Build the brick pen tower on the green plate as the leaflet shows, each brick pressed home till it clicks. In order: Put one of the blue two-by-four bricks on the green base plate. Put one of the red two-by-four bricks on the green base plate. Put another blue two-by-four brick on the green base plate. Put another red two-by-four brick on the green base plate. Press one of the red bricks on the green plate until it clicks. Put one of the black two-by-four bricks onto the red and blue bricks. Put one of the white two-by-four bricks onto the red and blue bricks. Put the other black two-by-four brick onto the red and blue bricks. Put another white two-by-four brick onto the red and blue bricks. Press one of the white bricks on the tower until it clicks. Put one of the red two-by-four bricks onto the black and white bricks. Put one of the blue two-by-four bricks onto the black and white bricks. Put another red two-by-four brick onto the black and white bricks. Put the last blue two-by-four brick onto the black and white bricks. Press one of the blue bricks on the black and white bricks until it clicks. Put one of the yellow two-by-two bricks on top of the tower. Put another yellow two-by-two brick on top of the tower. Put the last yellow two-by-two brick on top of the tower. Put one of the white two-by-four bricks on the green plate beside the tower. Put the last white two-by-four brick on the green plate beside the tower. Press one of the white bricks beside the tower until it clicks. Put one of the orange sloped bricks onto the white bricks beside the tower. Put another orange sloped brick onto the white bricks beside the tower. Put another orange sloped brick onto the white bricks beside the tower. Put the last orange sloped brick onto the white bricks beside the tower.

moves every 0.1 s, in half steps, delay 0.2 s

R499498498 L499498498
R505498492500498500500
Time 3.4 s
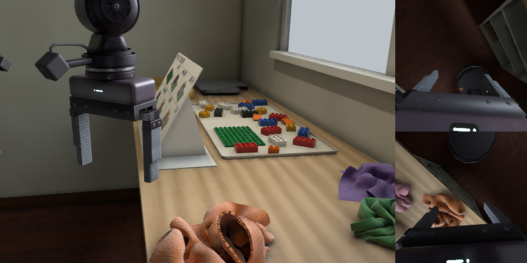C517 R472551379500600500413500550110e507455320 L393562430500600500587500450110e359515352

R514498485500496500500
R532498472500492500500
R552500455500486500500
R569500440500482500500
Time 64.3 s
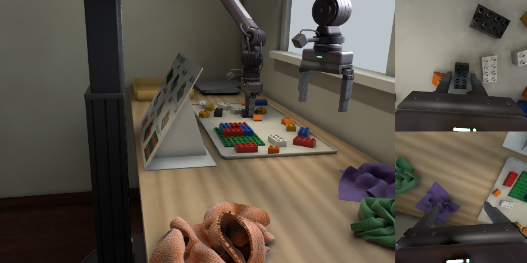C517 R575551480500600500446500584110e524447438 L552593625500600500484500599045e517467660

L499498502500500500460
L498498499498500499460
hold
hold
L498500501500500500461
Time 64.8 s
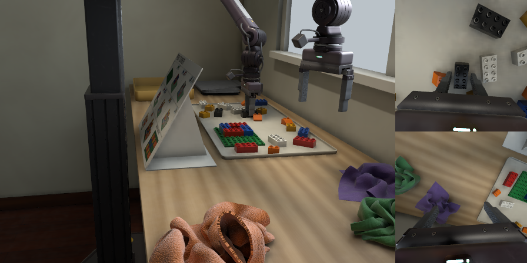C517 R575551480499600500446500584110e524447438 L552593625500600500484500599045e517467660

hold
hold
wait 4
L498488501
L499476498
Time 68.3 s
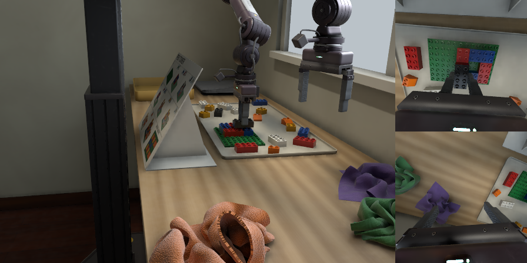C517 R575551480500600500446500584110e524447438 L538584558500600500486500599030e531477622

L498506499
L498508501
L498512501
L498516501
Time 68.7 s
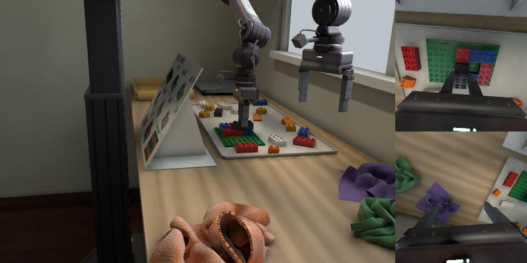C517 R575551480499600500446500584110e524447438 L538586558500600500486500599030e530478621

L498520501
L498524501
hold
hold
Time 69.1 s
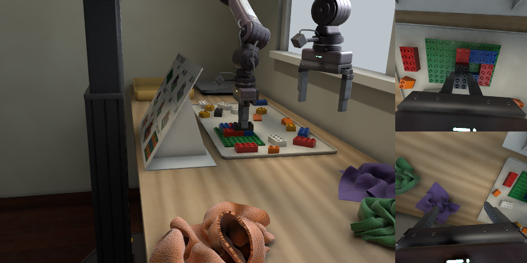C517 R575551480500600500446500584110e524447438 L538587558500600500486500599031e530478621

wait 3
L498510501
L498502501498500499510
L498500501
hold
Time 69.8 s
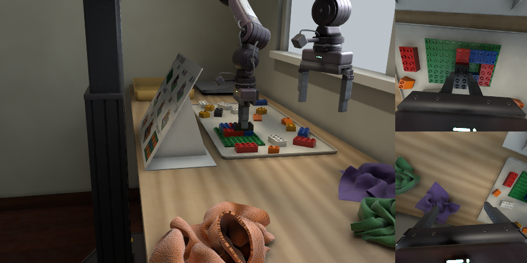C517 R575551480499600500446500584110e525447438 L538587558500600500486500599030e530478621

hold
hold
hold
hold
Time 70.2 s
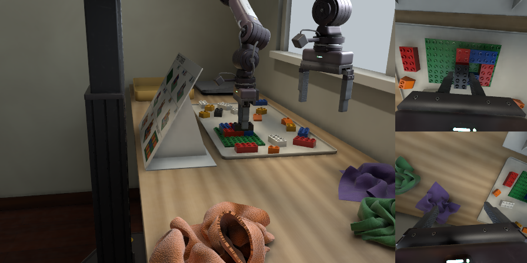C517 R575551480500600500446500584110e524447438 L538587558500600500486500599040e530478621

hold
L499486502
L499474504
L499462518500498500500
L499458539500496500505
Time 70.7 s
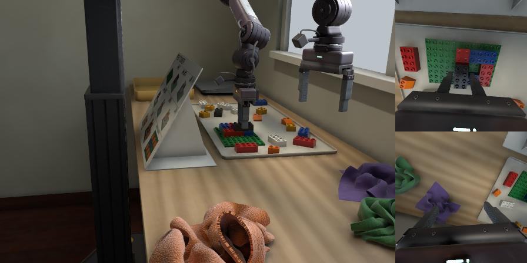C517 R575551480500600500446500584110e524447438 L538586558500600500486500599040e530478622

L504468568500494500500
L503484592500492500500
L503498602500490500500
L505504601500490500500e476478572
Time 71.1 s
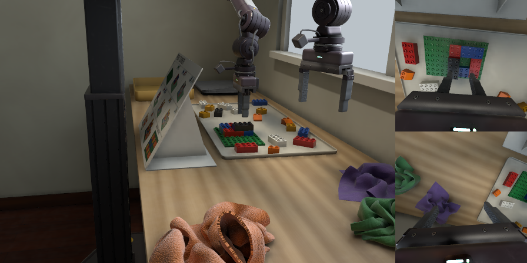C517 R575551480499600500446499584110e524447438 L539578567500600500484500599040e530473632

L506510599500492500500e473478567
L506512599500492500500e467482566
L503512601500490500500e462484562
L503512601500490500500e462484554
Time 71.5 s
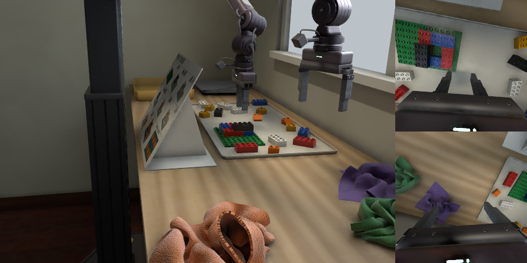C517 R575551480500600500446500584110e524447438 L540579589500600500477500597045e525468650

L505512603500490500500
L505512601500490500500
L506512599500490500500
L504512597500492500500
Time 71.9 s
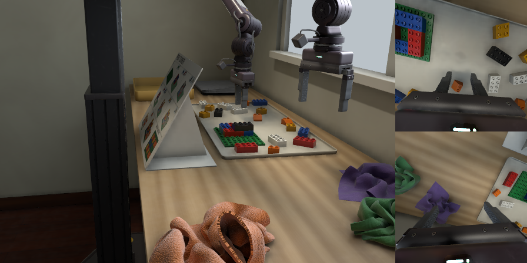C517 R575551480500600500446500584110e524447438 L541582612500600500469500595045e515464663

L502510584500492500500
L503508565500494500500
L500506544500496500500
L499502527
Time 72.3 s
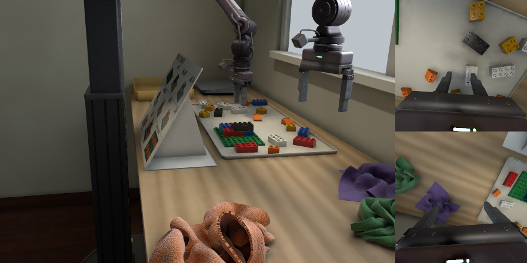C517 R575551480500600500446500584110e524447438 L543584632500600499463500593045e507461671

L499500512
hold
hold
hold
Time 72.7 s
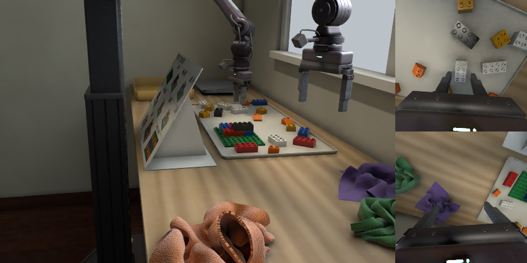C517 R575551480500600500446500584110e524447438 L543585639500600499461500592045e504461673

hold
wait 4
L498508499
L498518499501498498500
L498526499e514514485
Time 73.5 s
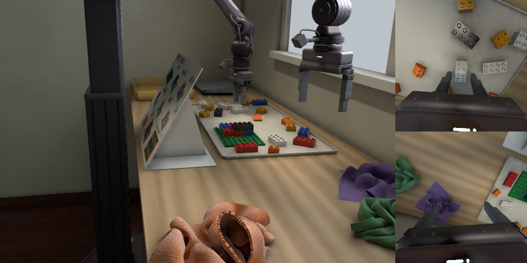C517 R575551480500600500446500584110e524447438 L543585639500600500461500592045e504461673

L498530501500500500500
L498524501
L498516499
L498508499
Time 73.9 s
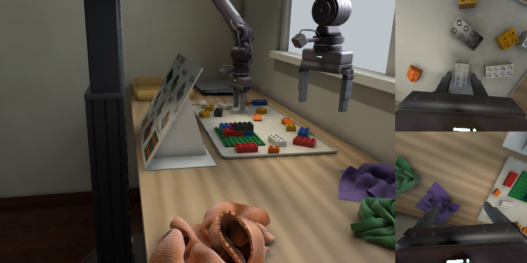C517 R575551480500600500446500584110e524447438 L543592639500600500460500592045e506464671

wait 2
L498498501500500500460
L500498500500500500460
L500498500500500500460
hold
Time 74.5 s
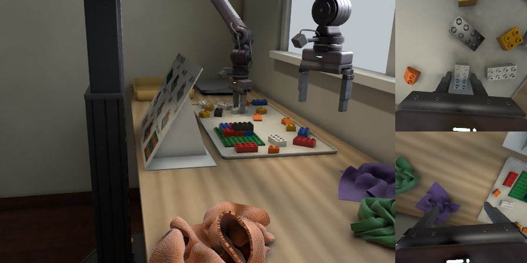C517 R575551480500600500446500584110e524447438 L543593639500600500461500592045e507465670

hold
L498500501500500500466
hold
hold
